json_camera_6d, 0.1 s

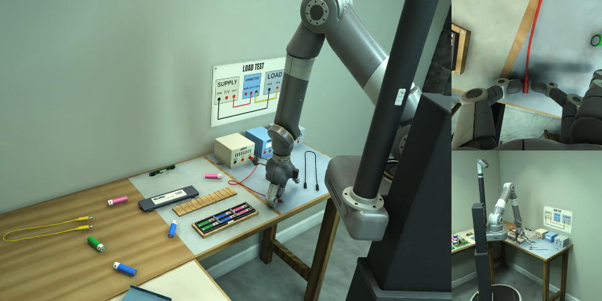R 184 175 1282, 0 84 55, 50 -47 73, 14, tips 0 -20 158, 30 125 157, 0 18 160, -30 125 157. Base. Camera 753, 6 -88 -47
{"arm": {"position": [0.184, 0.175, 1.282], "rotation": [-0.868, -0.276, 0.414, 0.497, -0.474, 0.727], "gripper": 0.014, "thumb": [0.000, -0.020, 0.158], "index": [0.030, 0.125, 0.157], "middle": [0.000, 0.018, 0.160], "ring": [-0.030, 0.125, 0.157]}, "base": [0.000, 0.000, 0.000]}

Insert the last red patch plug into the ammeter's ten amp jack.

{"arm": {"position": [0.184, 0.175, 1.282], "rotation": [-0.867, -0.277, 0.414, 0.498, -0.474, 0.727], "gripper": 0.005, "thumb": [0.000, -0.015, 0.158], "index": [0.030, 0.124, 0.158], "middle": [0.000, 0.013, 0.160], "ring": [-0.030, 0.125, 0.157]}, "base": [0.000, 0.000, 0.000]}
